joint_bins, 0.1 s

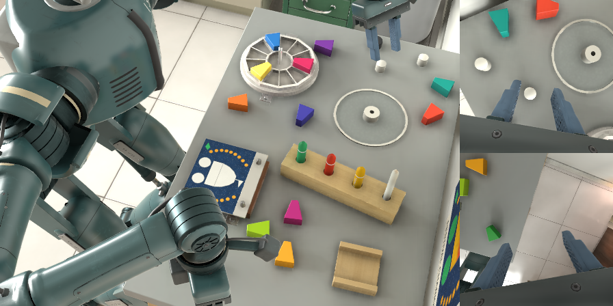R joints 114 74 -92 113 -76 104 9, 382 -344 962, 4 2 -100, 53 -85 1, 72. L joints 92 69 -93 97 96 -63 -14, 524 329 848, 33 -28 -90, -65 -76 0, 44. Torso joints 266. Base. Camera 537 -687 1830, -19 55 -82, 94 33 -1

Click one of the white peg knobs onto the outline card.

128 128 128 128 128 128 128 167 125 128 127 127 127 131 127 102 128 128 128 128
